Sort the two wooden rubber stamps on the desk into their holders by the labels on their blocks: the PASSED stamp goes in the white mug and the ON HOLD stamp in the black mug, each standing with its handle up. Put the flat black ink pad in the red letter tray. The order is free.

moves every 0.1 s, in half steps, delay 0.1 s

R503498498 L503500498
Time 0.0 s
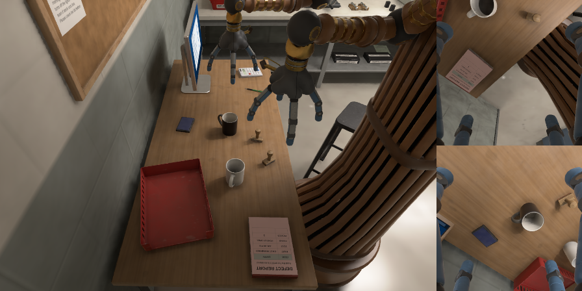C547 R510662526500600500498500400196t500390679i609500679m500609679r391500679e606597565 L547641410500600500502500600195t500610679i610500679m500390679r390500679e639588456

R498496494500506500500t500506500i494500500m500494500r506500500 L502496486498500501500
R489494488500514500500t500512500i489500500m500489500r511500500 L498492467495500504500
R479492481500520500500t500511500i489500500m500489500r511500500 L495486442494500505500e480514490
R470490472500524500500t500509500i489500500m500489500r511500500 L491482417492500506500e458498506
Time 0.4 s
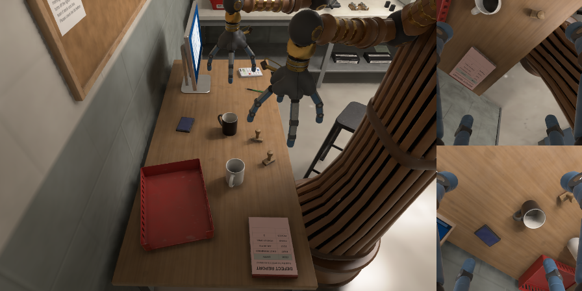C547 R508662525500600500491500400182t500399679i601500679m500601679r399500679e605598564 L547640406498600497502503600195t500610679i610500679m500390679r390500679e639589455

R460486465501526502500t500506500i489500500m500489500r511500500 L491480403492500506500e450504502
R451484464501528502500t500505500i489500500m500489500r511500500 L490478398489500505500e441504501
R447482462501528502500t500505500i489500500m500489500r511500500 L489476397488500507500e439504498
R446482463501528502500t500507500i489500500m500489500r511500500 L490476398488500507500e441518481
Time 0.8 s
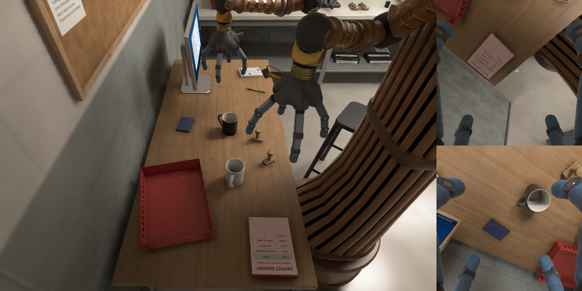C547 R497658517500600500468500405158t500409679i586500679m500586679r414500679e592599557 L544634382494599490502511599195t500610679i610500679m500390679r390500679e624591455

R445482466501530502500t500508500i491500500m500491500r509500500 L492476397488500507500
R445482469501530502500t500508500i496500500m500496500r504500500 L493476396489500508500
R443480470500530503500t500508500i497500500m500497500r503500500 L492476397489500508500
R442480471500530503500t500500499i495500500m500495500r505500500 L492478397488500507500
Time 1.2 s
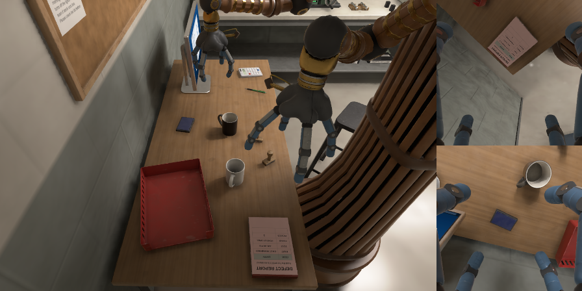C547 R484655511501600500447500415140t500419679i578500679m500578679r422500679e579597550 L541629360489598481501519598195t500610679i610500679m500390679r390500679e613599445

R441482477501530502500t500511500i477500498m500477498r523500498 L490478395490500507500
R439482481501528502500t500502500i500500499m500500499r500500499 L490476395490498507500
R445484486500524503500t500509500i495500500m500495500r505500500 L493480409490498507500e464536430
R457486492500520503500t500498500i512500501m500512501r488500501 L495486432492500506500e483532436
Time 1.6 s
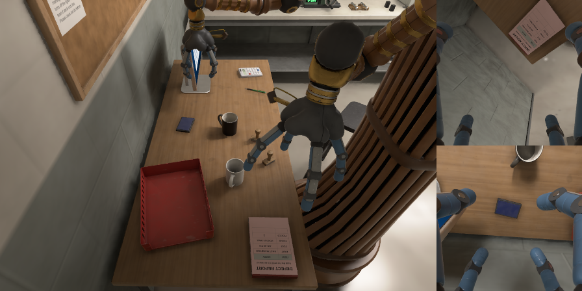C547 R472652507501600500432501427124t500424679i568500678m500568678r432500678e569594546 L539625340485596475500525597195t500610679i610500679m500390679r390500679e604606433

R465488496500516503500i507500500m500507500r493500500 L497486445494500505500e498536430
R465488496500514503500t500497500 L498486447494500505500e514546408
R454486499501518502500 L499488448494500505500e522546402
R444484499501520502500 L499492454494502505500e521534417
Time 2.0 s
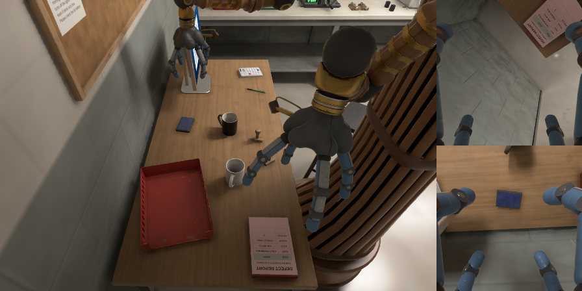C547 R461649506500600500421500438134t500423679i577500679m500577679r424500679e559588542 L537621327482594470499531595195t500610679i610500679m500390679r390500679e605617411

R444484501501514502500 L499496471e513518453
R452488505500508503500
R464490509500504503500
R479492508
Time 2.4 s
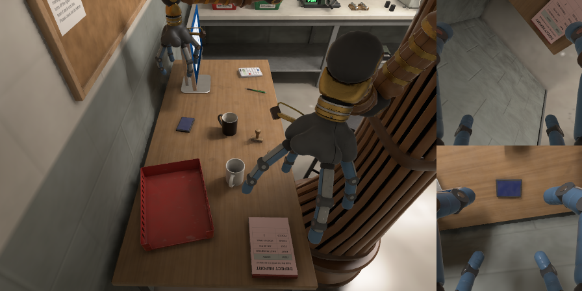C547 R450647507500600500417500445134t500423679i577500679m500577679r423500679e550581538 L536621323481593468499532595195t500610679i610500679m500390679r390500679e607619405

R491494504 L504498499
hold
hold
R503498498500500500500
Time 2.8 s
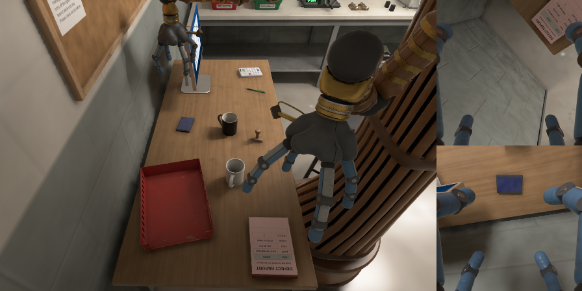C547 R449647508500600500417500444134t500423679i577500679m500577679r423500679e549580538 L537621323481593468499532595195t500610679i610500679m500390679r390500679e607619405

L502500499
hold
R503502498 L503504500e500504500
R503510498e493504500 L504512499e500512500
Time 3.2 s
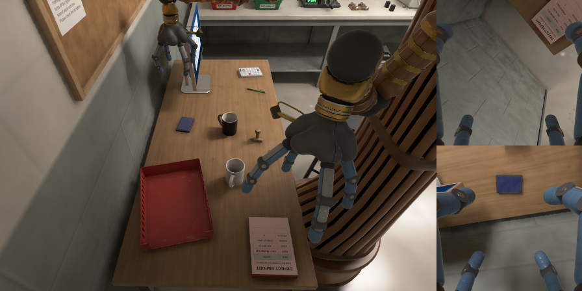C547 R448647508500600500417500444134t500423679i577500679m500577679r423500679e549581538 L537621323481593468499532595195t500610679i610500679m500390679r390500679e607619405

R504518499e493514500 L503522498e499524498
R503526500e493524498 L502530499e498532494
R502534499e494532495 L502536499e499538496
R502542499e494536495 L503544498e501540502
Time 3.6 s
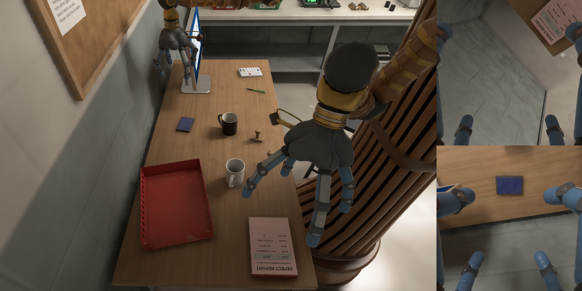C547 R449652508500600500417500444134t500423679i577500679m500577679r423500679e549584538 L537627323481593468499532595195t500610679i610500679m500390679r390500679e607623406

R503548498e495540494 L503552498e503540508
R503544498e495538494 L503546500e502540503
R502536499e494536495 L503538500e499540498
R502534499e495534496 L503536498e498540497
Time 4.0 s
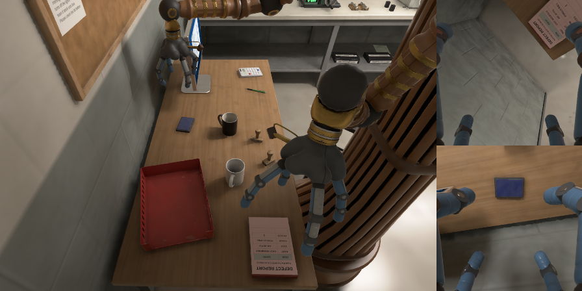C547 R449663508500600500417500444134t500423679i577500679m500577679r423500679e549595538 L537638323481593468499532595195t500610679i610500679m500390679r390500679e607634407

R503538498e495536496 L503540498e500540497
R503536498e495536496 L502538499e499540496
R502534499e495534496 L502536499e498542494
R502536499e494536495 L503540498e499542496
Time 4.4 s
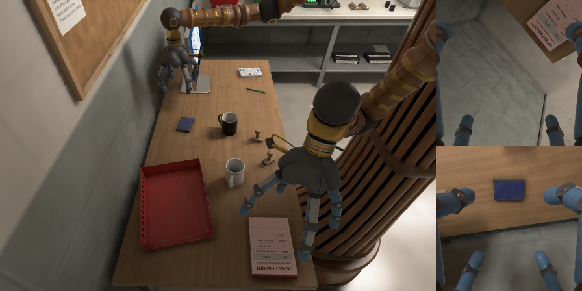C547 R449671508500600500417500444134t500423679i577500679m500577679r423500679e549602538 L536645323481593468499532595195t500610679i610500679m500390679r390500679e607640407

R503538498e495536496 L503540498e500542497
R503536498e495536496 L502538499e498540497
R503534500e495536496 L502536499e498540497
R502536499e495536496 L504538499e499540496
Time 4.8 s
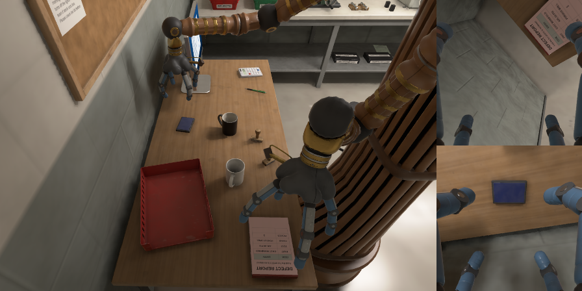C547 R449680508500600500417500444134t500423679i577500679m500577679r423500679e549612538 L536655323481593468499532595195t500610679i610500679m500390679r390500679e607651407

R502540499e494536495 L504540499e502540499
R503538498e494536495 L502540499e500540500
R503536498e495536496 L502538499e498540497
R502534499e493536498 L503538498e498542494
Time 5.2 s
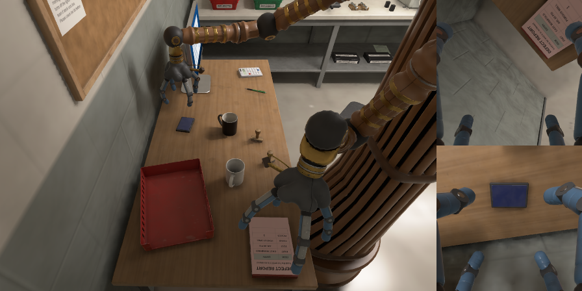C547 R449688508500600500417500444134t500423679i577500679m500577679r423500679e549619538 L537662323481593468499532595195t500610679i610500679m500390679r390500679e607657407

R502538499e495536496 L503540498e499542496
R502536499e495536496 L502538499e499542496
R504536499e495536496 L502538499e498540497
R503536500e495536496 L502538499e499540498
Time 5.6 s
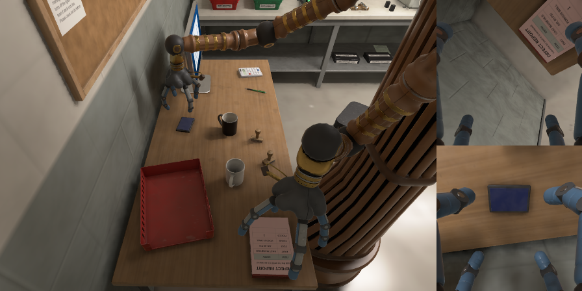C547 R449697508500600500417500444134t500423679i577500679m500577679r423500679e549627538 L537671323481593468499532595195t500610679i610500679m500390679r390500679e607666407

R502536499e495536496 L503538500e500540497
R502538499e495536496 L503540500e500540497
R503538498e495536496 L503540498e499540498
R503538498e495536496 L503540498e499540498
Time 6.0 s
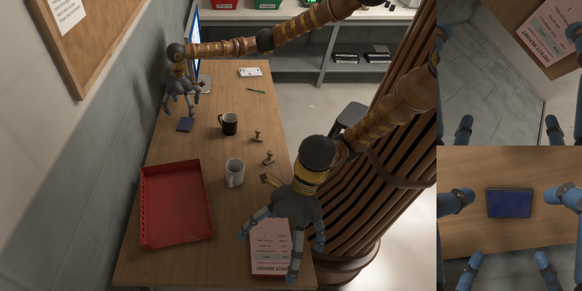C547 R449707508500600500417500444134t500423679i577500679m500577679r423500679e549638538 L537681323481593468499532595195t500610679i610500679m500390679r390500679e607677407

R502534499e495536496 L502536499e499542496
R502534499e495536496 L502536499e498542494
R502530499e493536498 L502534499e497542492
R502524499e494532499 L502526499e496542488
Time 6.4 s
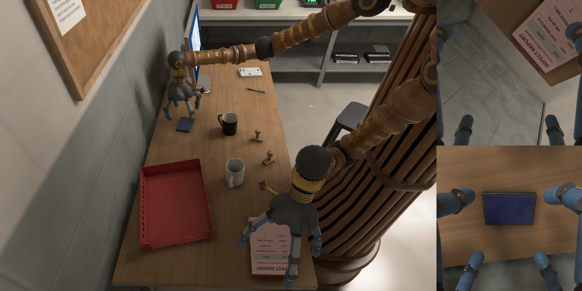C547 R449714508500600500417500444134t500423679i577500679m500577679r423500679e549647538 L537689323481593468499532595195t500610679i610500679m500390679r390500679e607686406

R502514499e494520499 L503516498e496528491
R503506500e495506496 L503508498e498512497
R503500500 Le500502500
hold
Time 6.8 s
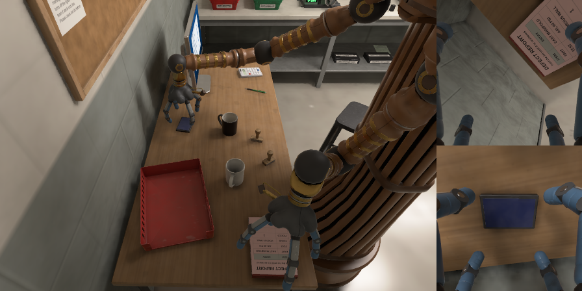C547 R449716508500600500417500444134t500423679i577500679m500577679r423500679e549650538 L537691323481593468499532595195t500610679i610500679m500390679r390500679e606689405

hold
R503514498
R503530498
R503546498
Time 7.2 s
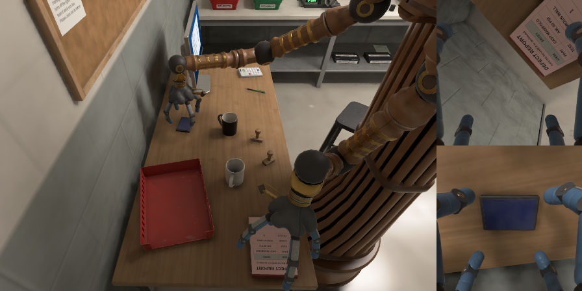C547 R449719508500600500417500444134t500423679i577500679m500577679r423500679e549650538 L537691323481593468499532595195t500610679i610500679m500390679r390500679e606689405

R504550499
R504544499
R502530499
R502518499
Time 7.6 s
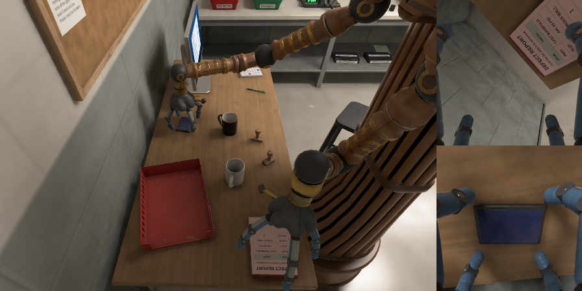C547 R449729508500600500417500444134t500423679i577500679m500577679r423500679e550653535 L537691323481593468499532595195t500610679i610500679m500390679r390500679e606689405

R503512498
hold
R502500499
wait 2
Rt500502500i497500500m500497500r503500500
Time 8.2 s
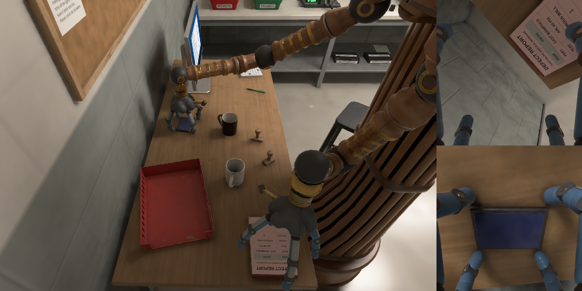C547 R449731508500600500417500444133t500424679i577500679m500576679r423500679e550653534 L537691323481593468499532595195t500610679i610500679m500390679r390500679e606689405

Rt500505500i494500500m500495500r505500500
Rm500495500
Rt500505499i495500500m500495500r505500500
Rt500505499i495500500m500495500r505500500
Rt500505500i495500500m500495500r505500500
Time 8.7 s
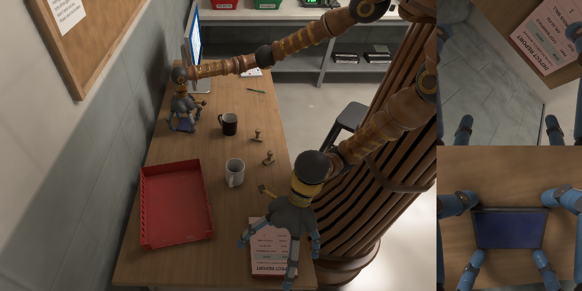C547 R449731508500600500417500444123t500429679i572500678m500571679r428500679e550653534 L537691323481593468499532595195t500610679i610500679m500390679r390500679e606689405

Rt500505500i495500500m500495500r505500500
Rt500505500i495500500m500495500r505500500
Rt500505500i495500500m500495500r505500500
Rt500505500i495500500m500495500r505500500
Rt500499500i495500500m500500501r500500501
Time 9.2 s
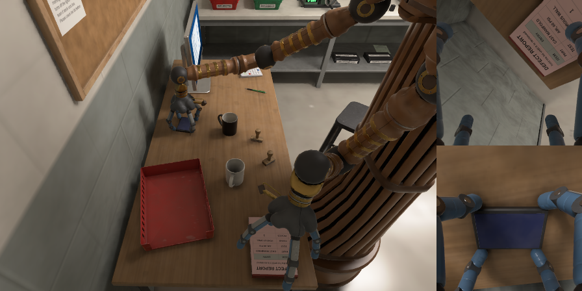C547 R449731508500600500417500444111t500435678i567500678m500566679r433500679e550653534 L537691323481593468499532595195t500610679i610500679m500390679r390500679e606689405

Rt500500501i500500501m500499500r501500500
Rt500504499i495500499m500494499r506499499
Rt500510499i489500499m500488498r513499498
Rt500512497i485500497m501484497r517499497
Rt500511498i485501498
hold
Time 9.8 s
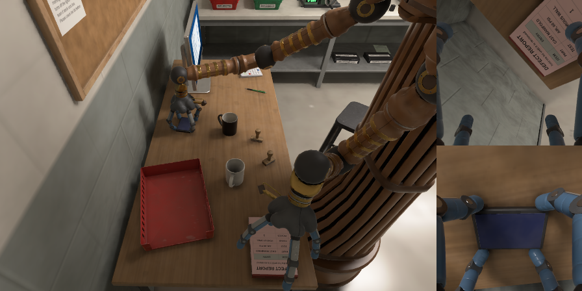C547 R449731508500600500417500444105t500438679i563499678m499562678r436501678e550653534 L537691323481593468499532595195t500610679i610500679m500390679r390500679e606689405

Ri488503498r515497498
Ri488504498r515496498
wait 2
R502480499
R503460498
R501432494i488505498m503487498r515495497e488480514
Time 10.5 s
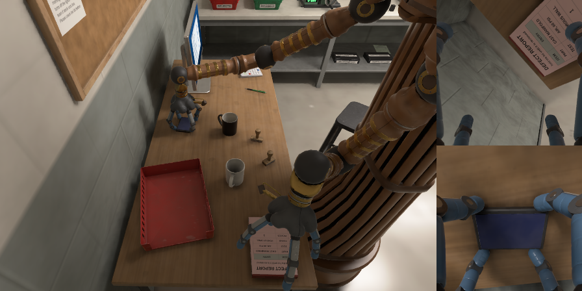C547 R449730508500600500417500444104t500439678i562498678m498562678r437502678e550653535 L537691323481593468499532595195t500610679i610500679m500390679r390500679e606689405

R502416486e483474515
R503414460502496499500
R505428432502492499500r515494498
R504456408500490500500
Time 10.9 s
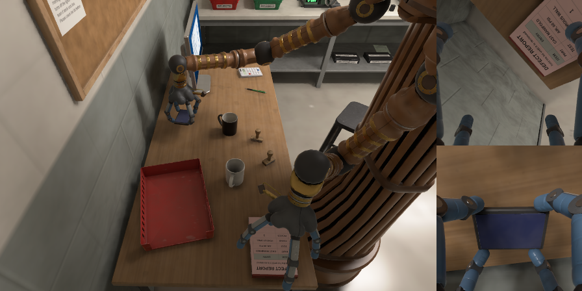C547 R449714504499600500417500444104t500439678i562498678m498562678r437502678e548650538 L537691323481593468499532595195t500610679i610500679m500390679r390500679e606689405

R506480396499488498500
R508496392499488498500i488506498m504487498r515493497
R505498392500488500500e471488447
R505498392500488500500e470486445
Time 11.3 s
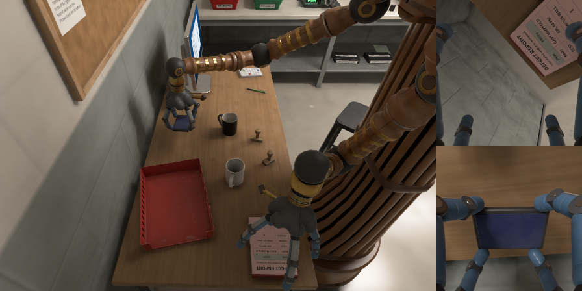C547 R450709479500600500423500436104t500439678i562499678m498562678r436501679e542648526 L537691323481593468499532595195t500610679i610500679m500390679r390500679e606689405

R506496394500488500500e472486441
R508498392498488501500e473488440
R506496394498488501500
R506496394500486500500
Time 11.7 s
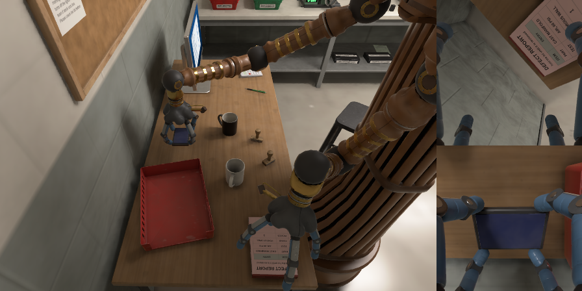C547 R451709459500600501428500430104t500439678i562499678m498562678r436501679e538646517 L537691323481593468499532595195t500610679i610500679m500390679r390500679e606689405

R506496394500486500500i488507498m505487498r515492497
R506498394498488501500
R506498394498488501500
R509498394498488501500
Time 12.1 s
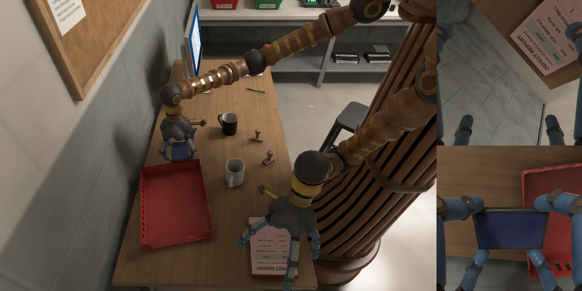C547 R452709436501600501436501424104t500439678i562499678m498562678r436501679e533642501 L537691323481593468499532595195t500610679i610500679m500390679r390500679e606689405

R508498395498488501500e485470419
R507500401500490503500e487466418
R507502411500492503500m506487498r515491497e490468418
R505506432498494501500
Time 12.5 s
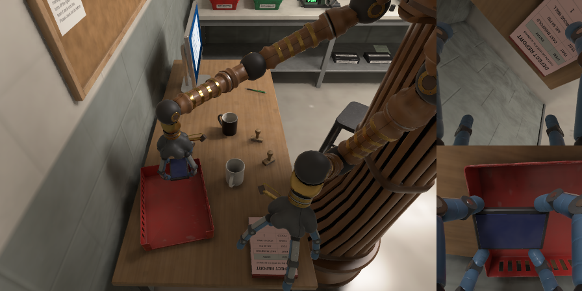C547 R453710410500600501443501418104t500439678i562499678m498562678r436501679e529635479 L537691323481593468499532595195t500610679i610500679m500390679r390500679e606689405

R504510458498496501500
R503506483
R503500498
hold
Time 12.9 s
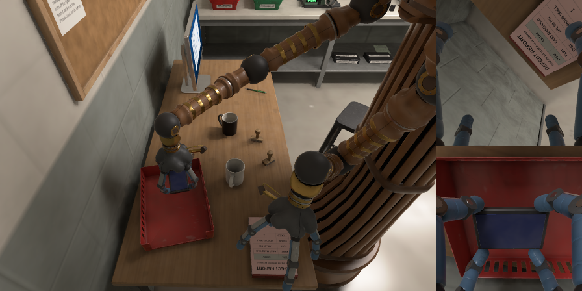C547 R454712402500600501445501416104t500438678i562499678m498562678r436501679e529633473 L537691322481593469499532595195t500610679i610500679m500390679r390500679e606689405

hold
Ri488508498m507487498
hold
R504496502
hold
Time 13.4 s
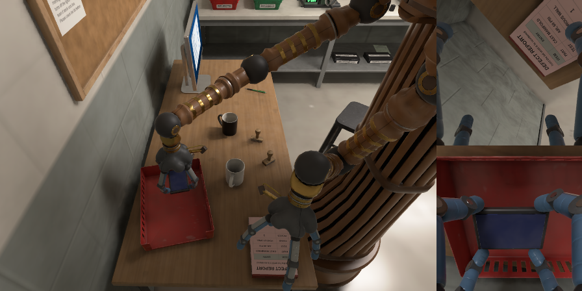C547 R454712402500600500445500416104t500438678i562499678m498562678r436501679e529633473 L537691322481593469499532595195t500610679i610500679m500390679r390500679e606689405

R502496503
R502496503
hold
hold
R502514503t499509498m508487497
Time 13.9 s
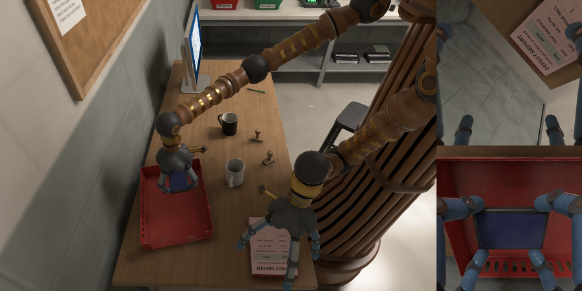C547 R454711402500600500445500416104t500438678i562499678m498562678r436501679e529633474 L537691323481593469499532595195t500610679i610500679m500390679r390500679e606689405

R502536503
R504556502
R503564500
R503558500
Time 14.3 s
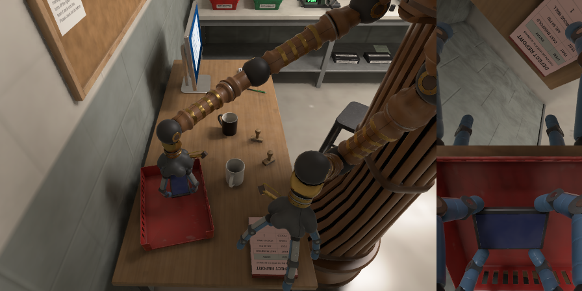C547 R454723402500600501445501416104t500438678i562499678m499562678r436501679e532636469 L537691323481593468499532595195t500610679i610500679m500390679r390500679e606689405

R504544502
R504526502
R502516503
Rt499509499m509487498
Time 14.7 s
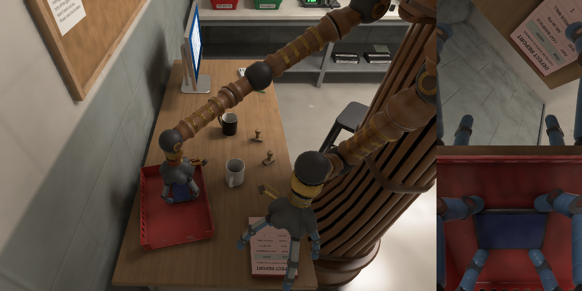C547 R454730402500600501445501416104t500438678i562499678m499562678r436501679e533637466 L537691322481593468499532595195t500610679i610500679m500390679r390500679e606689405

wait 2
Rt500505499i494504499m504494499r507496499
Rt500500499i499500500m499500500r500500501
Rt500499500i501500500m500501500r499500500
Rt500498500i502501500m500502500r499499500
Rt500498500i503501500m501502500r498499500
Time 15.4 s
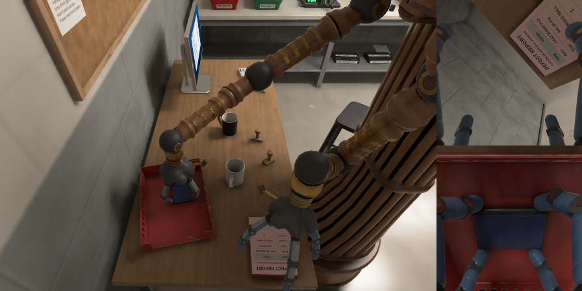C547 R454730402500600500445500417107t500437679i562498678m498563678r435501679e533637466 L537691323481593469499532595195t500610679i610500679m500390679r390500679e606689405

Rt500497500i504501500m501503500r497499500
Rt500491500i510502500m502510500r491499500
Rt500491500i512502500m502511500r489498500
Rt500494500i511502501m502511500r489499500
Rt500499500i508501501m502507500r493499500
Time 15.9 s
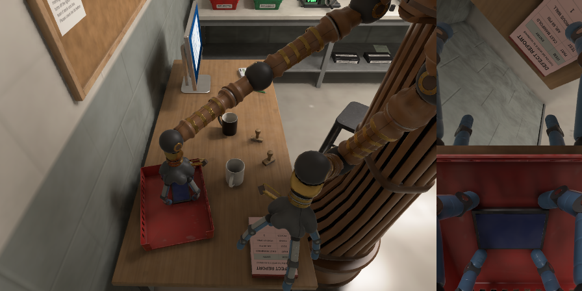C547 R454730402500600500445500416126t500427679i572500678m499572678r427500679e533637466 L537691323481593469499532595195t500610679i610500679m500390679r390500679e606689405

Rm501504501
Rm500498500r502500500
Rm499496500r504500500
R504502502i501500500m499495500r505500500
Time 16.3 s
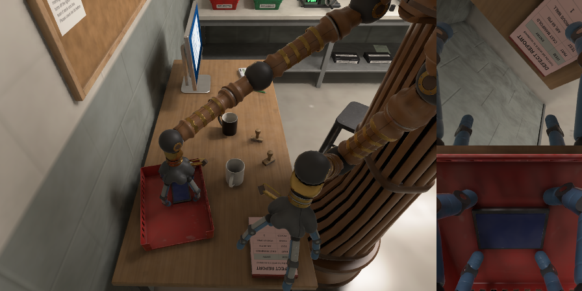C547 R454730402500600500445500416129t500427679i576500679m501576679r423500679e533637466 L537691323481593468499532595195t500610679i610500679m500390679r390500679e606689405

hold
R504494502t500506500i495500500m500495500r505500500
R504482502t500511500i489500500m500490500r510500500
R503464500t500512500i488500500m500488500r512500500
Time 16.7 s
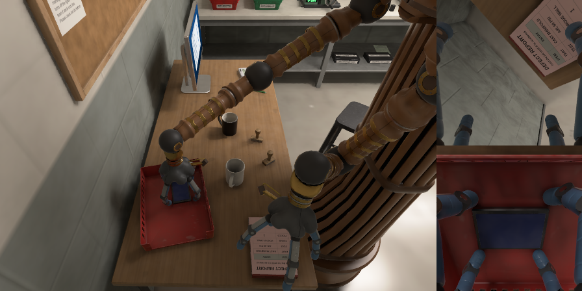C547 R454729402500600500445500417117t500433679i572500679m500569679r430500679e533637467 L537691322481593469499532595195t500610679i610500679m500390679r390500679e606689405

R504446502t500512500i488500500m500488500r512500500
R502432503t500512500i488500500m500488500r512500500
R502424503t500512500i488500500m500488500r512500500e483478517
R505420504500508500500t500512500i488500500m500488500r512500500e483476520
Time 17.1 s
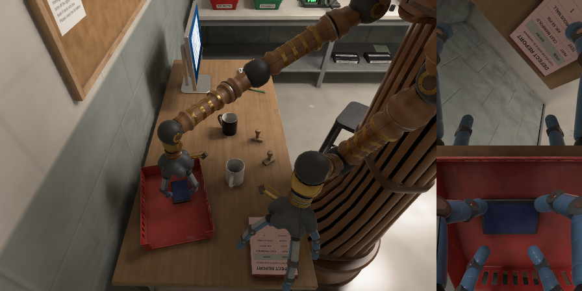C547 R454717402499600500445500416091t500446679i559500679m500557679r443500679e531636471 L537691323481593469499532595195t500610679i610500679m500390679r390500679e606689405

R509422506499518498500t500512500i488500500m500488500r512500500
R520428517499524498500t500512500i488500500m500488500r512500500
R535440531500526497500t500507500i488500500m500488500r512500500
R549460543500528497500t500505500i488500500m500495500r510500500
